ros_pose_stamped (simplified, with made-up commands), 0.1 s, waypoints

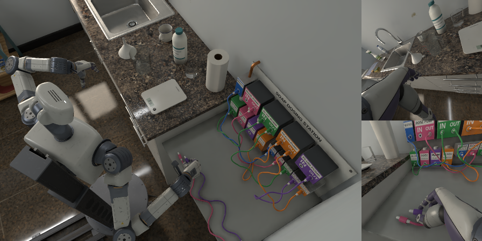R 296 -434 46, 41 53 -74, 79 -61 0, 3, tips 14 34 125, 16 59 126, 7 45 63, -11 42 56, -22 42 51. L 402 199 272, 0 0 -100, -100 0 0, 96, tips 15 12 123, 21 -106 124, 4 -106 125, -13 -107 122, -28 -104 102. Base. Camera -152 -688 1375, 42 26 -87, 47 -88 -4
right_pose: {position: {x: 0.2955, y: -0.4343, z: 0.0457}, orientation: {x: -0.837, y: -0.412, z: -0.322, w: 0.159}}
right_gripper: {position: 0.0033}
right_thumb: {thumb_x: 0.0143, thumb_y: 0.0336, thumb_z: 0.1252}
right_index: {index_x: 0.0158, index_y: 0.0590, index_z: 0.1262}
right_middle: {middle_x: 0.0067, middle_y: 0.0447, middle_z: 0.0629}
right_ring: {ring_x: -0.0105, ring_y: 0.0425, ring_z: 0.0561}
right_little: {little_x: -0.0217, little_y: 0.0416, little_z: 0.0512}
left_pose: {position: {x: 0.4018, y: 0.1986, z: 0.2717}, orientation: {x: 0.708, y: -0.707, z: 0.000, w: 0.000}}
left_gripper: {position: 0.0960}
left_thumb: {thumb_x: 0.0151, thumb_y: 0.0120, thumb_z: 0.1231}
left_index: {index_x: 0.0211, index_y: -0.1057, index_z: 0.1242}
left_middle: {middle_x: 0.0040, middle_y: -0.1062, middle_z: 0.1253}
left_ring: {ring_x: -0.0125, ring_y: -0.1069, ring_z: 0.1215}
left_little: {little_x: -0.0281, little_y: -0.1044, little_z: 0.1022}
base: {forward: 0.0000, left: 0.0000, turn_left: 0.000}

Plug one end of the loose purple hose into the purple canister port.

right_pose: {position: {x: 0.2803, y: -0.4310, z: 0.0297}, orientation: {x: -0.828, y: -0.431, z: -0.318, w: 0.166}}
right_gripper: {position: 0.0000}
right_thumb: {thumb_x: 0.0156, thumb_y: 0.0463, thumb_z: 0.1218}
right_index: {index_x: 0.0177, index_y: 0.0468, index_z: 0.1221}
right_middle: {middle_x: 0.0066, middle_y: 0.0442, middle_z: 0.0636}
right_ring: {ring_x: -0.0099, ring_y: 0.0419, ring_z: 0.0570}
right_little: {little_x: -0.0212, little_y: 0.0417, little_z: 0.0510}
left_pose: {position: {x: 0.4022, y: 0.1980, z: 0.2715}, orientation: {x: 0.707, y: -0.707, z: 0.000, w: 0.001}}
